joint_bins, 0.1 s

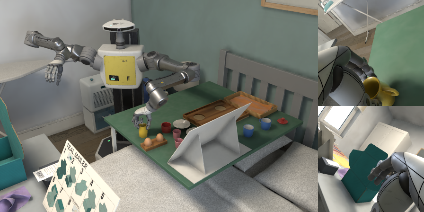R joints 144 109 -117 144 -128 61 -102, 497 -303 262, 58 -1 -81, 81 -2 58, 69, tips 12 8 134, 25 94 136, 7 93 135, -11 94 131. L joints 80 63 -70 90 129 -75 -67, 634 227 62, 0 0 -100, 27 96 0, 35, tips 14 -23 134, 26 -75 135, 7 -75 135, -11 -44 64. Torso joints 555. Base. Camera 2108 469 978, -88 -9 -47, -10 100 -1

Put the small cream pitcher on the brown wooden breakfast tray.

128 128 128 128 128 128 128 170 128 128 128 128 128 128 128 128 128 128 128 128 128 128 128 128 128 128 128 50 128 128 128 128 128 128 128 128 128 128 128 127 128 128 128 128
